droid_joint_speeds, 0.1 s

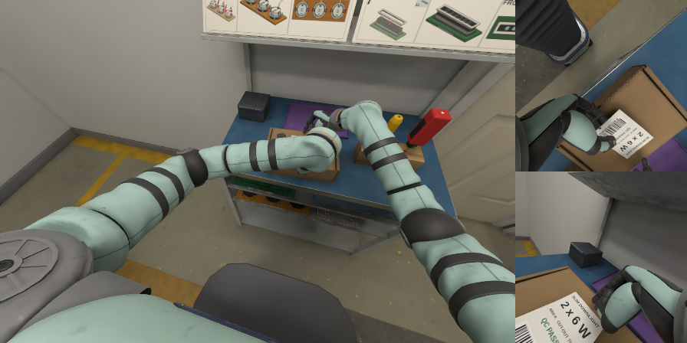R joints 59 15 -22 65 72 -67 28, 652 5 102, -10 46 -88, 90 42 12, 0, tips 17 37 68, 15 41 105, 5 37 63. L joints 65 18 -57 98 72 -123 -55, 541 3 112, 91 10 -41, 40 9 91, 22, tips 12 -22 104, 18 -56 105, 3 -57 106. Torso joints 229. Base. Camera 159 21 562, 52 19 -83, 27 -96 -4

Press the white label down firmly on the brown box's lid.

[0.01, 0.02, 0.09, -0.09, 0.54, 0.01, -1.19, 1.00, 0.000, 0.000, 0.000, 0.000, 0.000, 0.000, 0.000, 0.000, 0.000, -0.01, 0.02, 0.01, -0.04, -0.05, 0.09, -0.09, 0.73, 0.000, 0.000, 0.000, 0.000, 0.000, 0.000, 0.000, 0.000, 0.000, 0.000, 0.000, 0.000, 0.00]
